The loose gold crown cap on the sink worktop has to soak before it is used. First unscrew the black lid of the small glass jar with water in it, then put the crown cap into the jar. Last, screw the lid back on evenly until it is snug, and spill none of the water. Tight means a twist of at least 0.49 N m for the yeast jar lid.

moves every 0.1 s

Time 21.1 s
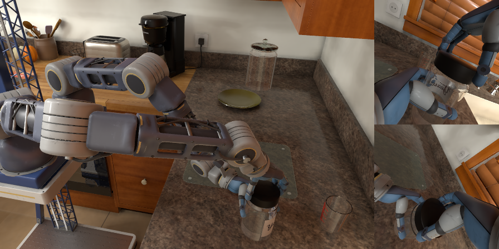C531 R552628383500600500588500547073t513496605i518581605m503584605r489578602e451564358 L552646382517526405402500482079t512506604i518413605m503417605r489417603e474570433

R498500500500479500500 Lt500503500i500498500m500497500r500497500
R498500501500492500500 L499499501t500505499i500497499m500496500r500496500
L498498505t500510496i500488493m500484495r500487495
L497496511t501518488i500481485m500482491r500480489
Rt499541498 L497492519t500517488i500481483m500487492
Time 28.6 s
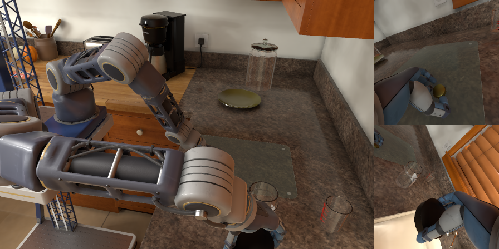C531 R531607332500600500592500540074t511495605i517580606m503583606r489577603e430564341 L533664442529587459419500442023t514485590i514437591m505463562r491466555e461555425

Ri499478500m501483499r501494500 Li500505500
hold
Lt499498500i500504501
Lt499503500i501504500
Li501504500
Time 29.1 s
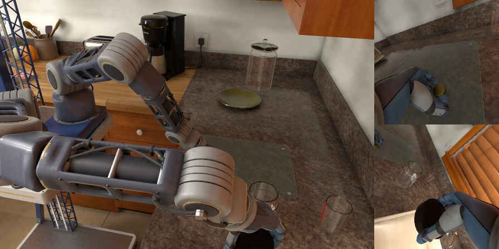C531 R531607332500600500592500540074t511494604i517580606m504582606r489577603e430564341 L533664442529587459419500442019t514484590i514443591m505463562r491466555e461556425

Lt499500500i500501500
Rt501538500m500484499r501495500 Lt500496500i500501499m500500499r500500499
L499499500t500495500i500502499m500500497r500500497
L499496501t499495499i500503499e497500497
L499492501m500500497
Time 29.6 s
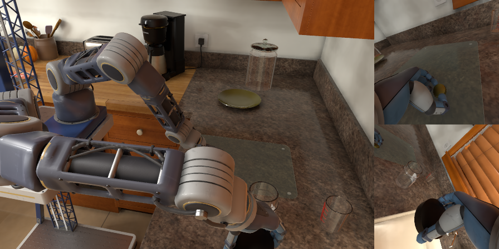C531 R531607332500600500592500540074t511495605i517580606m503582606r489577603e430564341 L533663442529587459419500442015t514481590i514444591m505463560r491466553e461555425

L499487501t499499500m500500497r500500498
L499483500t500499500
L499479500r500499498
L499477501
Rt502538500 L499484501
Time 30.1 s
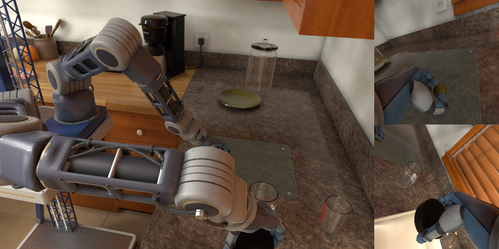C531 R531607332500600500592500540074t511495605i517580606m503582606r489577603e430564341 L533653442529587459419500442015t514481591i514444591m505463557r491465550e458547427

hold
hold
hold
L502486493
L504472485
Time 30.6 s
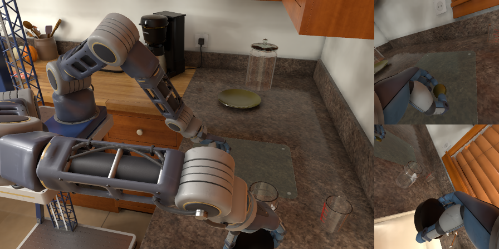C531 R531607332500600500592500540074t513495605i517580606m503582606r489577603e430564341 L534649440529587459418500442015t514481591i514444591m505463557r491465550e456544428

L505462480
L506457477
L507454474
L508454473
L509458470
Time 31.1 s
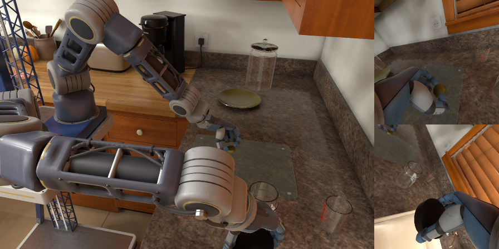C531 R531607332500600500592500540074t513495605i517580606m503582606r489577603e430564341 L538628428529587459419500442015t514481591i514444591m505463557r491465550e445531430

L510463466
L511475458
L513487453
L514496451
L515501451
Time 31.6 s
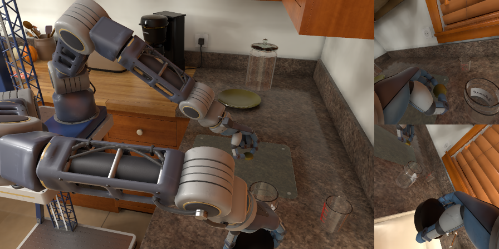C531 R531607332500600500592500540074t513495605i517580606m503582606r489577603e430564341 L545617405529587460419500442015t514481591i514444591m505463557r491465550e441535423

L514503452e509529482
L513503456t500498499
L510501464t501497499i501505499m500500499r500500499
L507501473m500500498
Rt499538500i500479500 L503500486r500499499
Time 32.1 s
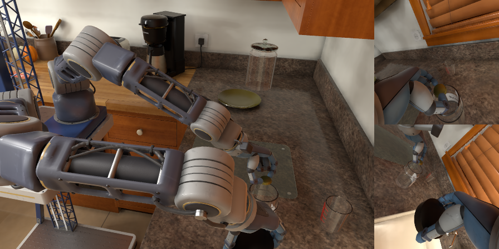C531 R531607332500600500592500540074t513495605i517580606m503582606r489577603e430564341 L553619382529587460419500442014t515480591i515443592m505463556r491465550e445549415

Lt500498499i501504499
Li500503499m500500501
Li500504499r500501501
hold
Lm500500501
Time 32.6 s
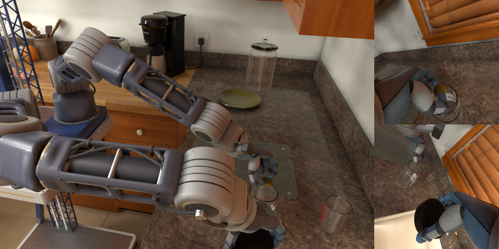C531 R531607332500600500592500540074t512495605i518580606m504582606r490577603e430564341 L553619382529587460419500442014t515480591i514443592m505463556r491465550e445550415

hold
L500498501
hold
hold
hold
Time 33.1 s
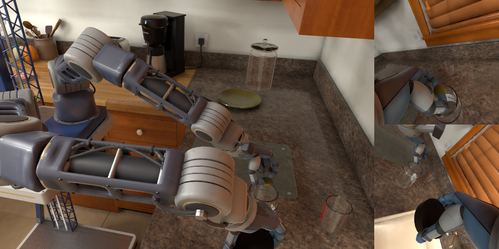C531 R531607332500600500592500540074t512495605i518580606m504582606r490577603e430564341 L553619382529587460419500442014t515480591i514443592m505463557r491466550e446550415

L499509501t499497498i501507497r500500501
L499518502t500493497i502510495m500500499r500499500
L499518501t500491496i502512494m500500498r500499498
L499513501t500493497i502509496r500500498
L499506501t500498499i500503499m500500501r500501500
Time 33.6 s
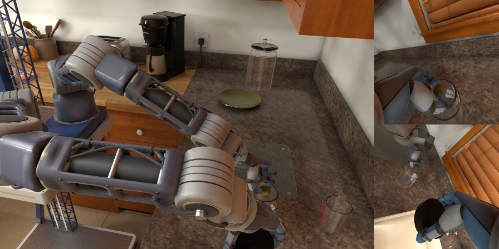C531 R531607332500600500592500540074t512495605i518580606m504582606r490577603e430564341 L553627382529587460419500442014t514480591i514443592m505463555r491465549e447554413

L499501501t500501500i500499500r500501502
Lt500504500i500497500
Lt499506500i499494500r500500501
Lt499508500i499490499m500500503r500500502
Lt499505500m500500504r500500503
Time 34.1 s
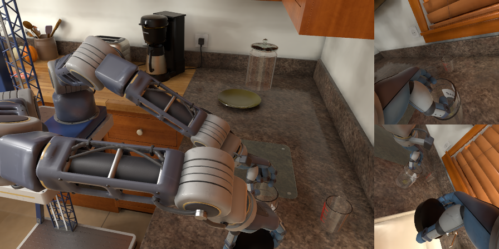C531 R531607332500600500592500540074t512495605i518580606m504582606r490577603e430564341 L553627382529587460419500442025t513487591i513435592m505463558r491466552e447555413

Rt501537500m500484499 Li500496499m500500504r500500504
Li500499500m500500503
hold
hold
hold
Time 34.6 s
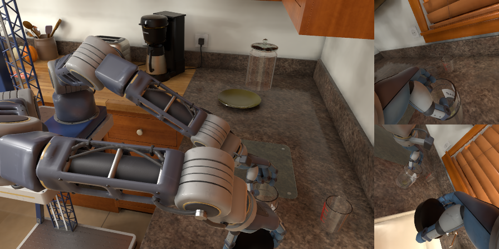C531 R531607332500600500592500540074t513495605i518580606m503582606r490577603e430564341 L553627382529587460419500442028t513488591i513433592m505463562r491466555e447555413

hold
R505499515500498500500 L498485505498501499500
R511500530500496500500 L498474512495502498500
R516501541500494500500 L496477530489506496500
R518502546500493500500 L494490546483510493500
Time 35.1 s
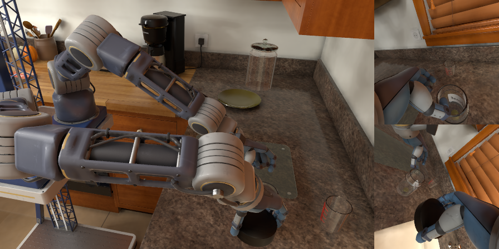C531 R537608345500600500589500546074t513495605i518580606m503582606r490577603e434563344 L552619390530580448415498447028t513488591i513433592m505463562r491466555e446544419

R519502550500493500500e520503512 L493498552480511492500
R520502550500493500500e521504514 L493504546479512491500e537475566
R520504549500493500500 L495515531478513491500e542500553
R519506548500493499500 L497527516478513492500
R517513544 L499535506479512492500
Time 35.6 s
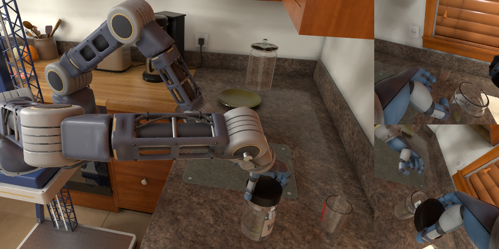C531 R547611371500600500582500557074t513495605i518580606m503582606r490577603e445564352 L549627406526548416405497469028t513488591i513433592m505463562r491466555e464537447

R515520539500498500500 L499537501480512493500
R511521529 L500532499483510494500
R507517521 L500523500487507495500
R503509511 L499512500493504497500
hold
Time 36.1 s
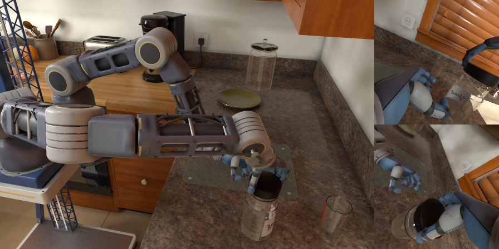C531 R552620383500600500582500558074t513495605i518580606m503582606r490577603e451567357 L549639405517526405402500483028t513488591i513433592m505463562r491466555e479557454

hold
hold
hold
R499499500500499500500
R498499499 L499499499
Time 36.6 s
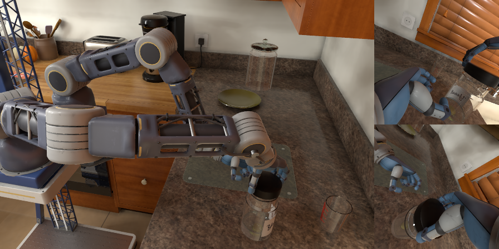C531 R552620383500600500581500558074t513495605i518580606m503582606r490577603e452567358 L549639405517526405402500483028t513488591i513433592m505463562r491466555e480557454

R498499499
hold
hold
hold
Lt500502503i500496502m500500504r500501501
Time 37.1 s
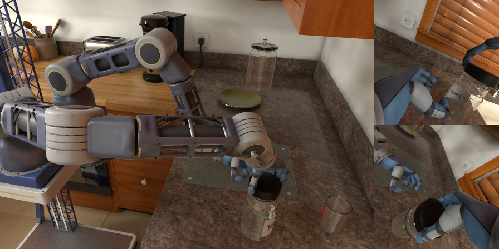C531 R551620383500600500581500558074t513495605i518580606m503582606r490577603e451567357 L549639405517526405402500483028t513488591i513433592m505463562r491466555e480557454

L498499500t501512509i500482505m499493517r500500511
Lt501525508i502468502m498465533r498482534
L499499500t500534500i504464496m498437527r497445539
Lt499531489i505476493m499438511r498428521
Lt499520489i503488495r500445501
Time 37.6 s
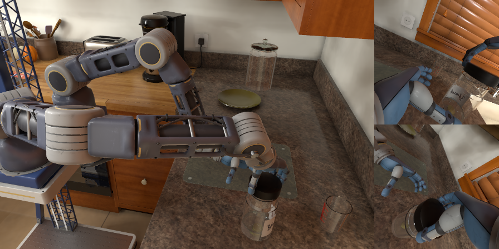C531 R552620383500600500581500558074t513495605i518580606m503582606r490577603e451567357 L549639405517526405402500483081t513527594i517392591m503401596r489408597e479557454

Lt499508492m501481493
Lr501488493
R499499500 Lt500498501i500505504m500503503r500502503
R501499498503501501500t499537500r501494500 L500500496t500491508i500513510m500511509r500509508
R502499496505501502500 L500502491t500489509i500513509m500512509r500511508
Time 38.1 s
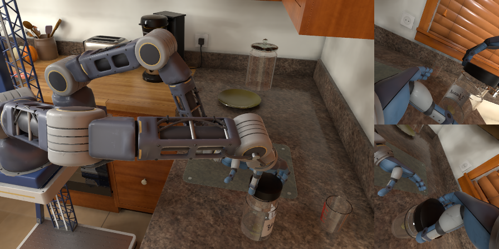C531 R552620382499600503582500558074t512495605i518580606m503582606r490577603e452568357 L549639403517526405402500483081t513526594i518398596m503398598r490399596e480558454

R502501497506500503500 L501503488t500490508i500507505m500505504r500506504e499507490
R500504499506500503500 L501503486i500503501
R499503501504500502500 L501504483t500495501i500508503m500503500
R498501502 L502505482t500503498i500501501m500502502
R497500503 L502505481t500500499
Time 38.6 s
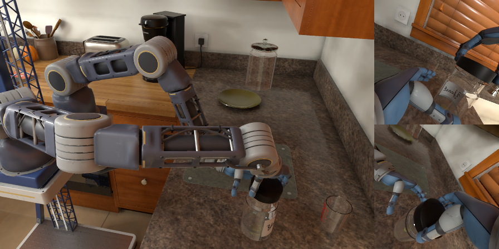C531 R552622382495599510582499558074t512495605i518580606m503582606r490577603e454573358 L551642396517526405402500483081t513518599i517407601m503403600r490402598e479562449

R496500503 L502505481t500492503i500503501m500502501
R497500503498500499500 L502504482t500499501i500499500m500501500
R498501503496500497500 L501503484
R497502502495499496500 L501504487i500497499m500499500
R497503502495499497500 L501503488t500501499
